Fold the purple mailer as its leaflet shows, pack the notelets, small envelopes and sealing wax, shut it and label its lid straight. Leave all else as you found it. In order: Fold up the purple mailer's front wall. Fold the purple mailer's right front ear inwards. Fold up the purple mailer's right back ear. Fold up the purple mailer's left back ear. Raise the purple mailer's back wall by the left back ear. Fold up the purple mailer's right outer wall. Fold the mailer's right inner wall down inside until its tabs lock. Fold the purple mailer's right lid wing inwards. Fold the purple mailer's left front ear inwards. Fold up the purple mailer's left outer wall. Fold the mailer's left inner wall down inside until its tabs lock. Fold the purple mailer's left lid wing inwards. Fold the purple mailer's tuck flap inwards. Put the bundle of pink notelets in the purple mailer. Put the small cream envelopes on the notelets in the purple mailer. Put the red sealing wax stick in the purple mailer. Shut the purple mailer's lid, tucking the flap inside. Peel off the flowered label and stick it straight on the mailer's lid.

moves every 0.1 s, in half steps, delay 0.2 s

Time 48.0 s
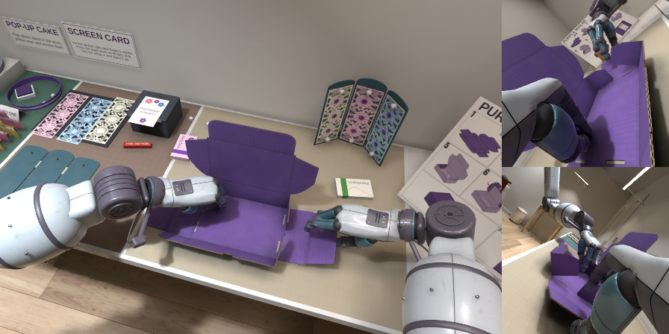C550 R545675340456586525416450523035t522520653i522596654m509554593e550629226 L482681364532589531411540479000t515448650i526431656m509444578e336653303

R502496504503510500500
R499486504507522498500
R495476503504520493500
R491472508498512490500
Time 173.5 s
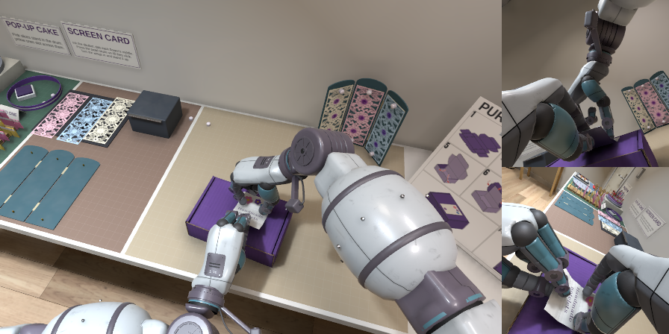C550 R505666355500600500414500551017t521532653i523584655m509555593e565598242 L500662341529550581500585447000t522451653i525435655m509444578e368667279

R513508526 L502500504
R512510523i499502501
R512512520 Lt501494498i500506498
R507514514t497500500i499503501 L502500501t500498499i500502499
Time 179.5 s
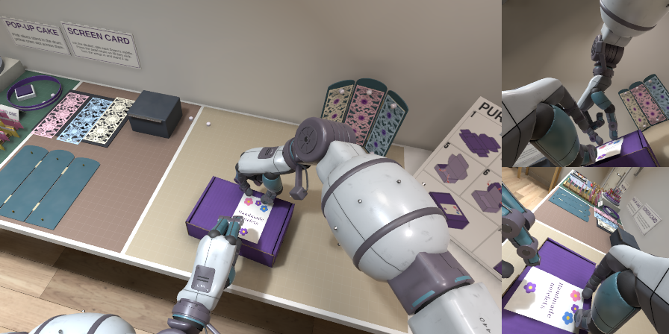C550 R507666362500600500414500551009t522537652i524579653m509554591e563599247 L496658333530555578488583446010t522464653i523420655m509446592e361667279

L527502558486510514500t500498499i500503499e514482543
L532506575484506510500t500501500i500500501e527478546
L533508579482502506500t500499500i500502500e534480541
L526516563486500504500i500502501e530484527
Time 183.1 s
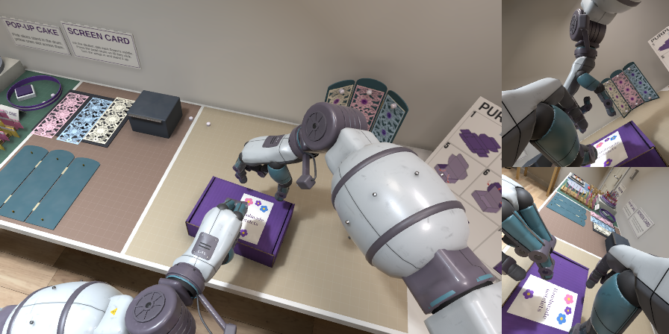C550 R513653358500600501415500553048t521511653i522605655m508554593e567593241 L494653338527571565473571435025t521474653i522410654m509446593e359664285

R565478455499512502500 L464484509t500511500i499489500e468496507
R565480455498512499500 L461484510t500509500i500491500e467496509
R564478457498512499500 L463484511
R563480458499510502500e516464443 L461484512
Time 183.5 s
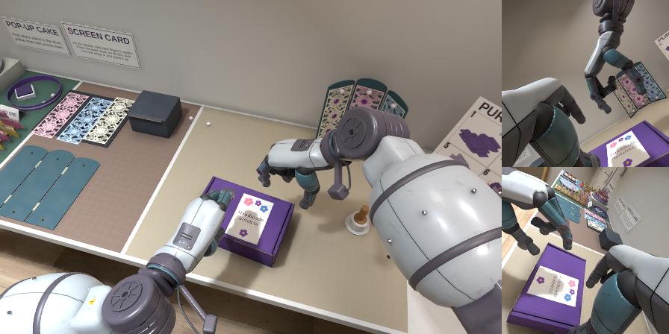C550 R525648350500600500420500560049t521511653i522605655m508554593e572586227 L487649340527571565473571435043t521485653i521398655m509446593e352664287

R560480461499510502500e513464449 L463482511
R547486468500508500500 L463484511
R531494478500506500500 L463488511
R516494490 L463482514
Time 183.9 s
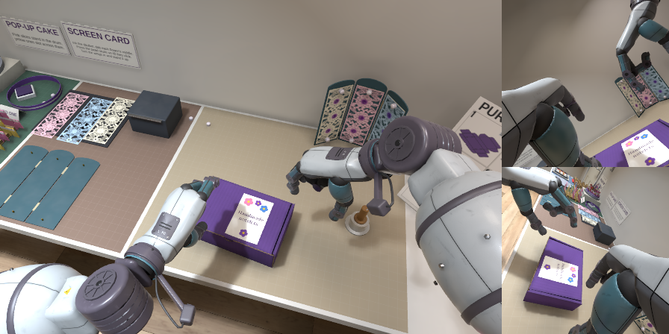C550 R538643341500600500425500566049t521511653i522605655m508554593e575579216 L479646342527571565473571435048t521489653i521395655m509446593e345663289

L463484511e467490512
L463484511
L464484512
L466484511
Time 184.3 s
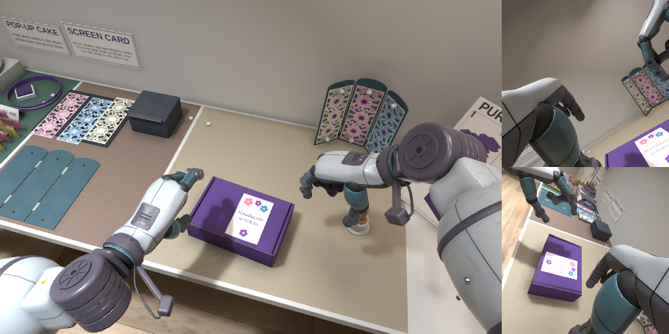C550 R540643339500600500426500567049t521511653i522605655m508554593e576578214 L471642345527571565473571435048t521489653i521395655m509446593e338661291

L467486509
L474488507
L479492506e478490508
L483492504
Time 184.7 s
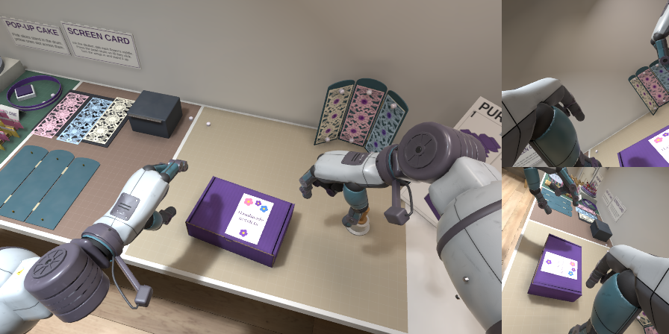C550 R540642339500600500426500567049t521511653i522605655m508554593e576578214 L464639347527571565473571435048t521489653i521395655m509446593e332659291

L486494504
L493498502
hold
hold
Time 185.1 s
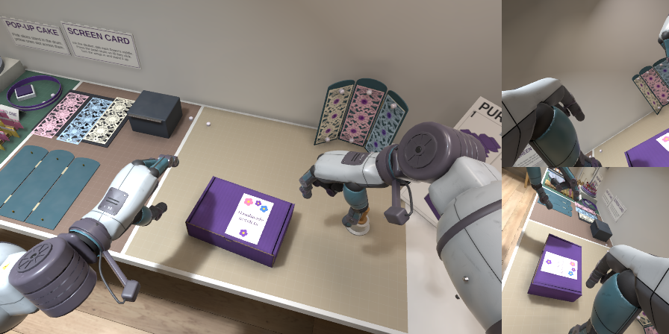C550 R540643339500600500426500567049t521511653i522605655m508554593e576578215 L461637348527571565473571434048t521489653i521395655m509446593e329658292

hold
hold
hold
L498500499
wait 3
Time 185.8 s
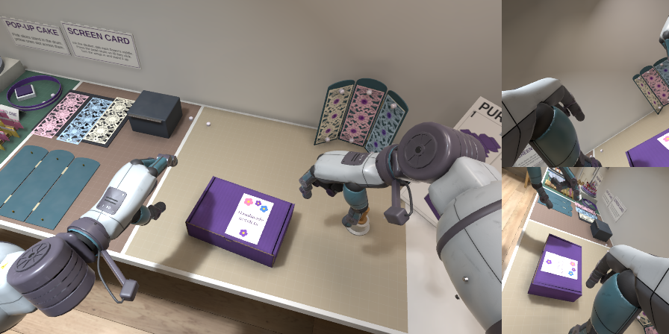C550 R540643339500600500426500567049t521511653i522605655m508554593e576578215 L460637348527571565473571434048t521489653i521395655m509446593e329658292

hold
hold
hold
hold
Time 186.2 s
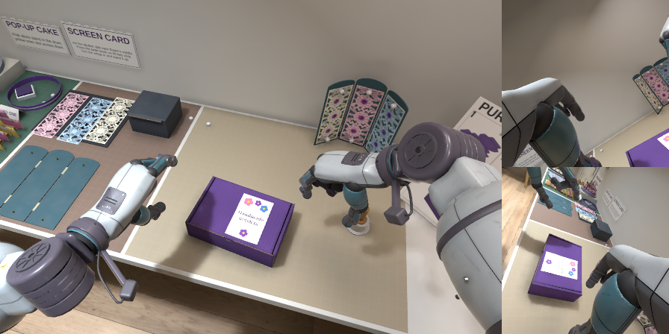C550 R540643339500600500426500567049t521511653i522605655m508554593e576578215 L460637348527571565473571434048t521489653i521395655m509446593e329658292

hold
hold
hold
hold
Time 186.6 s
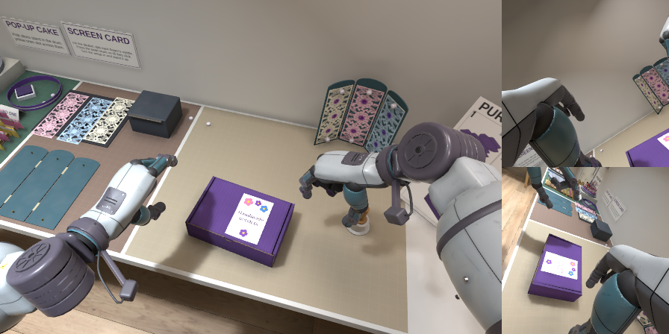C550 R540643339500600500426500567049t521511653i522605655m508554593e576578215 L460637348527571565473571434048t521489653i521395655m509446593e329658292

done
